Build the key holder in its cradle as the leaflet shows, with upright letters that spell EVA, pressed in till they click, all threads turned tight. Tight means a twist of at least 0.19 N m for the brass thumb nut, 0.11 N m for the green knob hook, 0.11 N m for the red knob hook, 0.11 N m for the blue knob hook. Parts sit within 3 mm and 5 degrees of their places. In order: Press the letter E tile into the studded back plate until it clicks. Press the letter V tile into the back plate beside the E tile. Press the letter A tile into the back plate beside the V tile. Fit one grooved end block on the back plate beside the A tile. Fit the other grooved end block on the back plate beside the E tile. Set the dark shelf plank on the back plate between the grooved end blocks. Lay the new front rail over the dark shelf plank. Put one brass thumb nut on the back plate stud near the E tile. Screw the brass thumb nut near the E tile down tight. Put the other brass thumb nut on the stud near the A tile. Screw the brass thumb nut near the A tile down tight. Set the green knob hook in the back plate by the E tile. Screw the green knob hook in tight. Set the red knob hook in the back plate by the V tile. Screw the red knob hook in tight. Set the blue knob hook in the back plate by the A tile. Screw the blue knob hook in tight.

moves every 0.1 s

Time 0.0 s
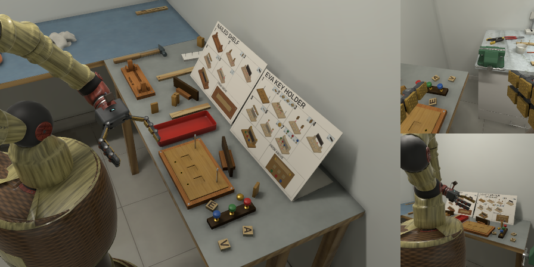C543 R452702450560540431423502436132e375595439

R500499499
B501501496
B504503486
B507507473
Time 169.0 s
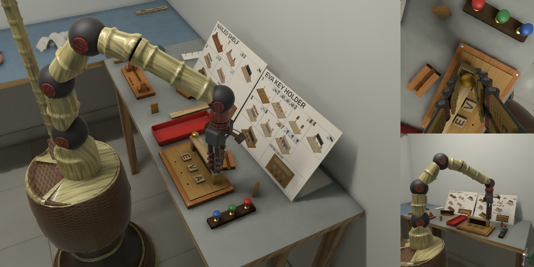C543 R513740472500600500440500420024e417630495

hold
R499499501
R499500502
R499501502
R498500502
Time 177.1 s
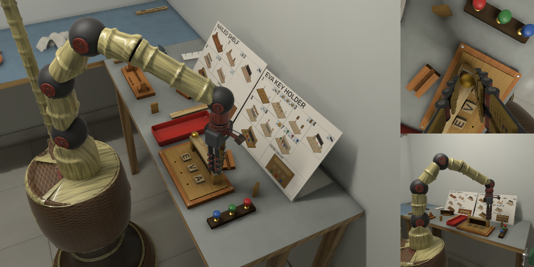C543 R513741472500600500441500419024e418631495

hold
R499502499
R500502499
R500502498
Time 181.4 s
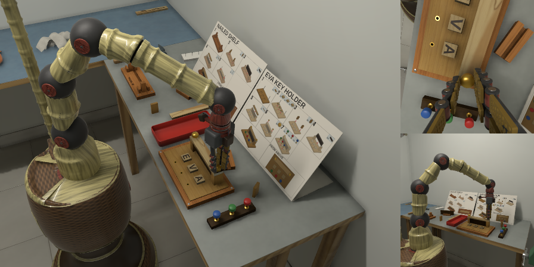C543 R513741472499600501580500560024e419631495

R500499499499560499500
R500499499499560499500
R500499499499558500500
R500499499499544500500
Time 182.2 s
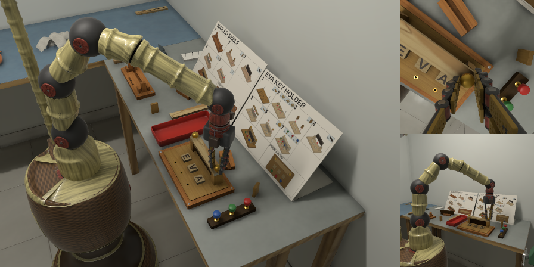C543 R513741472500600501587501451024e418631495

R500499499499523500500
R500499499499536500500
R500499499499550500510
R500499499499558500509
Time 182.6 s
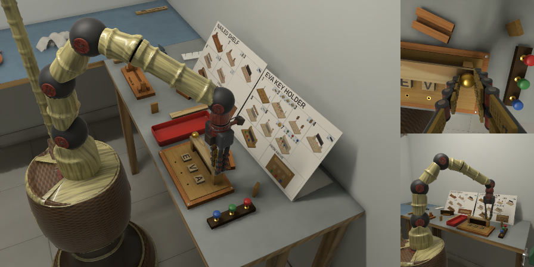C543 R513741472500600501547501412024e418631495

R500499499499552499500
R500499499500512499500
R499497500500468499500
R498497501500444500500
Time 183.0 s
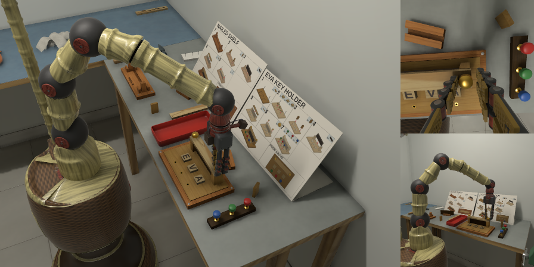C543 R513741471501600500547500412033e418631495

R498497501500440500500
R499498500500440500500
R499498500500439499500
R499498500500439499500
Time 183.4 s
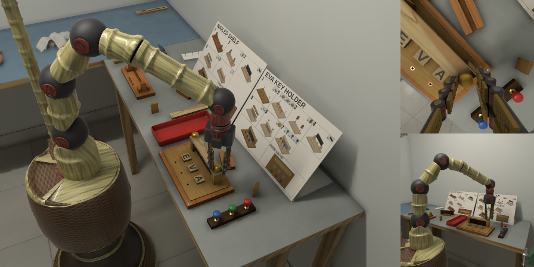C543 R513741471500600501598500481033e418631495

R498498501500440500500
R499498501500440500500
R499499501500440500500
R499498500500440500500
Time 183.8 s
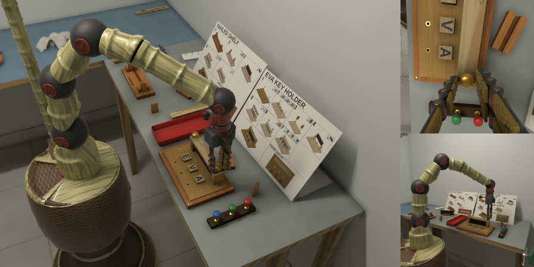C543 R513741471499600500578500563033e419631495

R498498500500439500500
R499498500500439500500
R498499500500440500500
R499498501500440500500
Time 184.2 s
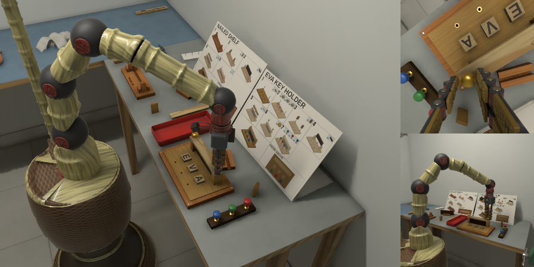C543 R513742471499600500502500600033e419631495

R499498501501440500500
R499498501501440499500
R498499500500440499500
R498498500500439499500
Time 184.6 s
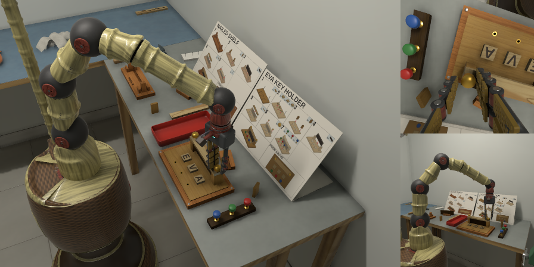C543 R513741471500600500424500565033e418631495

R499498501500439500500
R499498500500440500500
R499499500500440500500
R499498500500440499500
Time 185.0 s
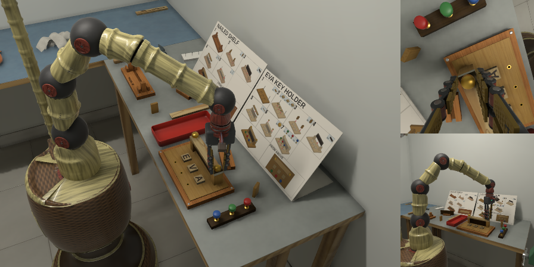C543 R513741471500600500401500484033e419631495

R498498501500440499467
R498498501500440499500
R498498501500443500500
R499499500500464500500
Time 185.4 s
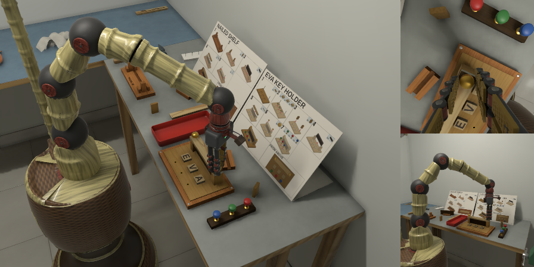C543 R513741471500600500445500417027e418630495

R499499500500486500500
hold
hold
hold
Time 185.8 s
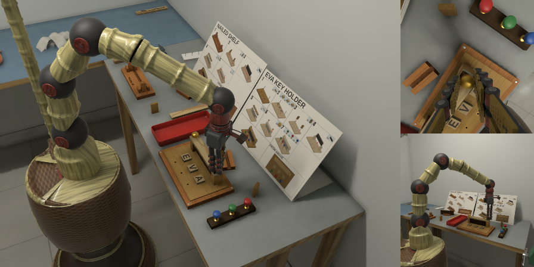C543 R513741471500600500449500414025e418630495

hold
R498499500500524500500
R498499500500548500500
R498499500500560500500
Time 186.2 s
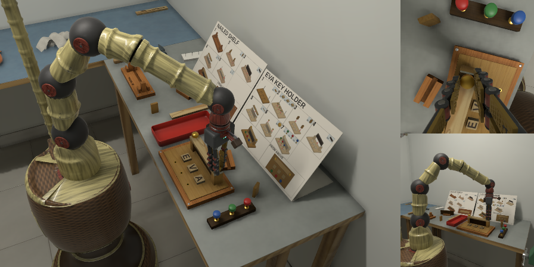C543 R513741471500600500424500435025e418630495

R499499500500561500500
R499499501500560500500
R499499501500560500500
R500499501500561500500
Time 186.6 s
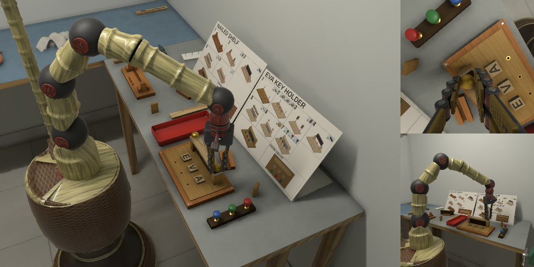C543 R513741471500600500401500517025e418630495

R500499501500561501500
R501499501500560501500
R501499500500558500500
R501499500500544499500
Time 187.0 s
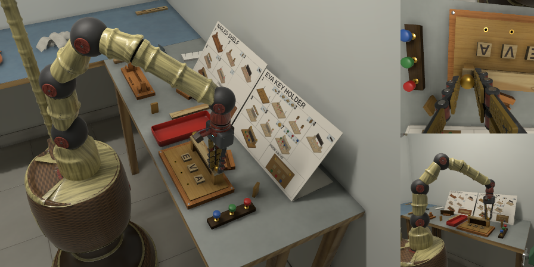C543 R512741471499600500456500590025e419631495

R500499500500530499500
R501499499500522499500
R501499499500520499500
R501499499500520499500
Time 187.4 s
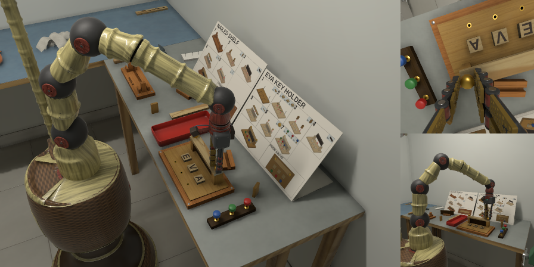C543 R512741472499600500488500599024e419631495

R501499499500523500500
R501499499500536500500
R501499499500550499500
R501499499499558499500
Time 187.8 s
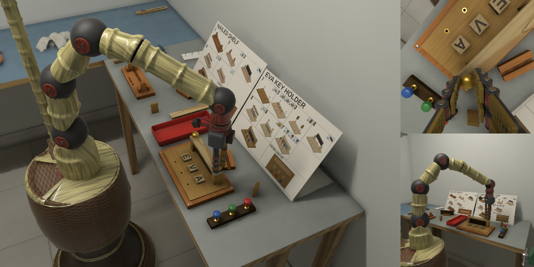C543 R512741472499600501544500590024e419631495

R501499498499560499500
R501499498499561499500
R501499498499561499500
R501499498499561499500
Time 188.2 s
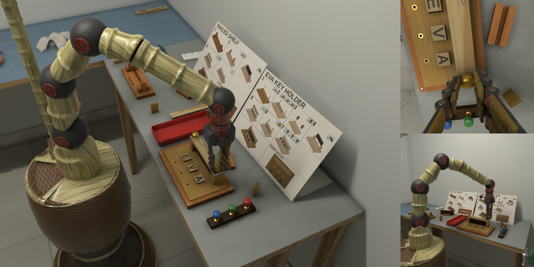C543 R513742472499600501597501523024e419631495

R501499498499560500500
R500499497500560500500
R500499497499558500500
R500499498499545499500
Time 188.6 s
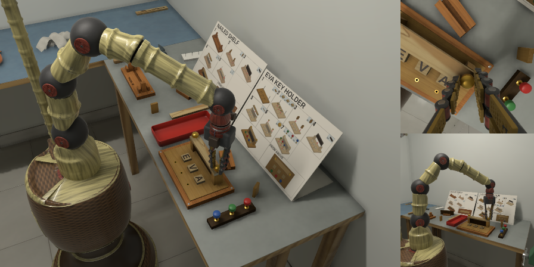C543 R513742472499600501582501443024e419631495

R500499498499530499500
R500499498499522499500
R499499498499520500500
R499499498499519500500
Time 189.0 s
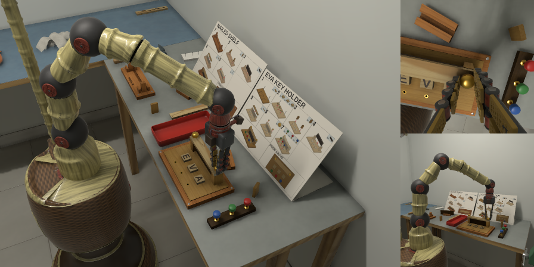C543 R513742472500600501559501419024e419630495

R499499498499522500510
R499499498499536500509
R499499498499543500500
R499499498499510500500
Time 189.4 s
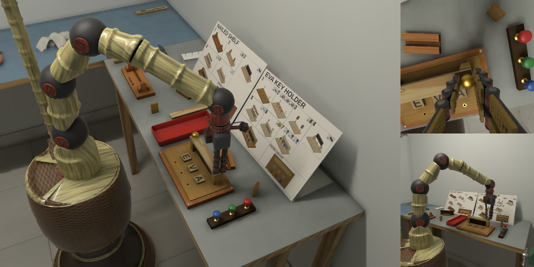C543 R513742472500600501516501401027e418630495

R499498499499468500500
R499498500499444500500
R499498501500439499500
R498498501500440499500
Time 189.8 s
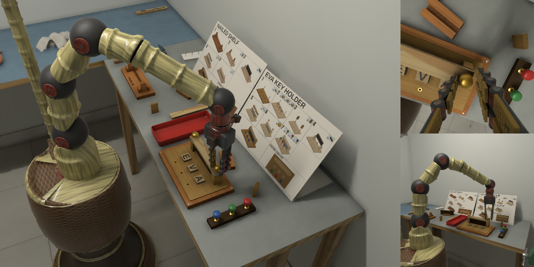C543 R513742471500600501581500441033e418630495

R498498500500440500500
R499498500500440500500
R499499501500439500500
R499499501500439500500
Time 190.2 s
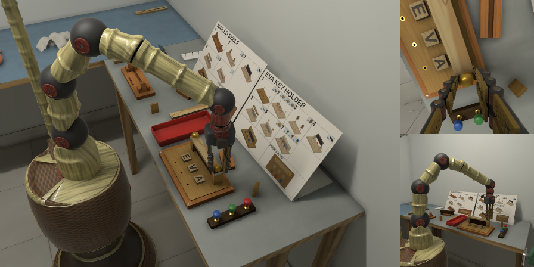C543 R513742471500600500599500513033e419631495

R498498501500440500500
R499498500500440500500
R498498500500440500500
R499498500501440500500
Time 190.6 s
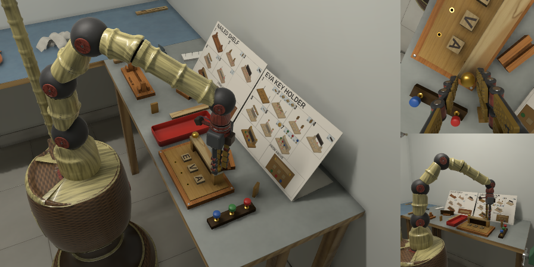C543 R513742471499600500544500590033e419631495

R499498501501440500500
R499499500500440499500
R498499501500439499500
R498498501500439500500
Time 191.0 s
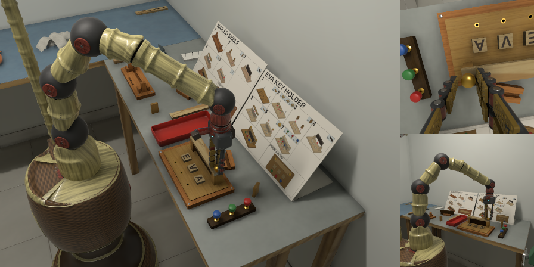C543 R513742471499600500459500591033e419631495

R499498501500440500500
R499498500500440499500
R499498500500440499500
R498498500500440500500
